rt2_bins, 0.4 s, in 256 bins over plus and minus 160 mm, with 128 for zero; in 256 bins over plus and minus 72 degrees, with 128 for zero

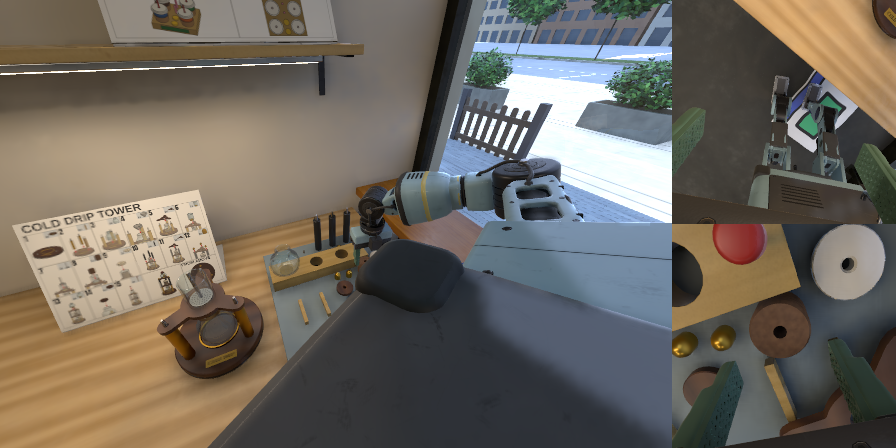R 359 -536 83, 0 0 -100, -56 -83 0, 63. L 329 159 469, 0 0 -100, 0 -100 0, 110. Base. Head -50 38. Camera 97 -66 634, 51 -60 -62, -77 -64 0

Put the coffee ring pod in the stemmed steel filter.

0 138 120 111 128 128 128 108 128 128 128 128 128 128 0 128 128 128 128 128
